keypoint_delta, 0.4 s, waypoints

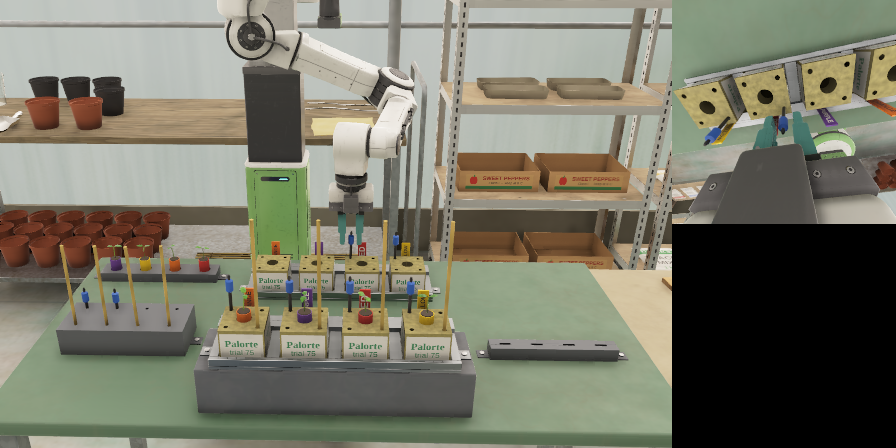R 33 619 1301, 0 100 0, -100 0 3, 26. Base. Camera 738, 0 41 91, 100 0 0

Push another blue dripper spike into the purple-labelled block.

R497450499500501501500501501 B500500500
